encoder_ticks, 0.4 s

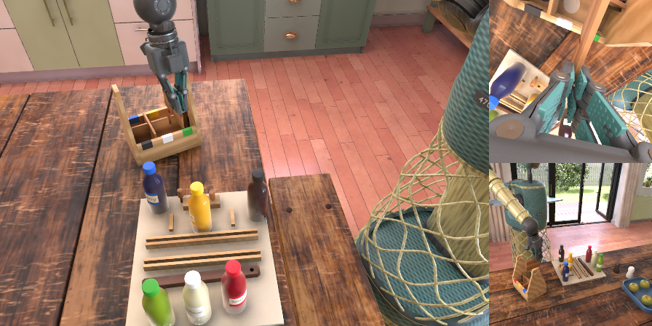R joints 136 31 17 91 -29 -55 91, 801 -335 192, -3 19 -98, -99 -16 0, 4. Torso joints 588. Camera 941 412 741, -27 -65 -71, -92 39 0
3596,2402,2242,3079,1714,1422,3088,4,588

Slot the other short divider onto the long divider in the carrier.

3576,2428,2219,3048,1701,1431,3091,0,589
